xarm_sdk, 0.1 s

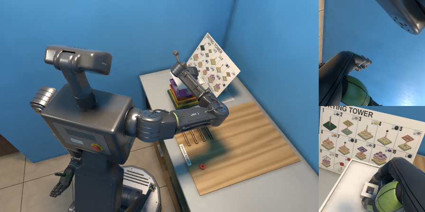R 585 -267 999, 41 27 -87, 55 -83 0, 15, tips 14 25 125, 15 65 126, 7 45 63, -10 43 56, -22 42 51. L -144 284 701, -64 16 75, 77 15 62, 96, tips 15 12 123, 21 -106 124, 4 -106 125, -13 -107 122, -28 -104 102. Base. Camera -364 -386 1854, 61 19 -77, 29 -96 -1
right.set_servo_cartesian([584.8, -266.8, 999.2, 179.7, -29.1, 33.6])
right.set_gripper_position(129)
right.move_thumb(14.2, 25.1, 124.6)
right.move_index(14.9, 64.8, 125.6)
right.move_middle(6.8, 44.7, 62.6)
right.move_ring(-10.5, 42.9, 55.6)
right.move_little(-22.0, 41.7, 50.8)
left.set_servo_cartesian([-143.9, 284.1, 700.8, 39.7, -12.6, -89.2])
left.set_gripper_position(850)
left.move_thumb(15.1, 12.0, 123.1)
left.move_index(21.1, -105.7, 124.2)
left.move_middle(4.0, -106.2, 125.3)
left.move_ring(-12.5, -106.9, 121.5)
left.move_little(-28.1, -104.4, 102.2)
base.move(0.0, 0.0, 0.0)

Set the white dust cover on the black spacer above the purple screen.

right.set_servo_cartesian([583.9, -266.3, 998.0, 180.6, -29.4, 32.4])
right.set_gripper_position(2)
right.move_thumb(15.9, 39.9, 121.3)
right.move_index(17.1, 50.6, 121.6)
right.move_middle(6.8, 44.9, 63.2)
right.move_ring(-10.2, 42.8, 55.6)
right.move_little(-21.5, 41.7, 50.7)
left.set_servo_cartesian([-143.6, 284.2, 700.8, 39.6, -12.6, -89.1])
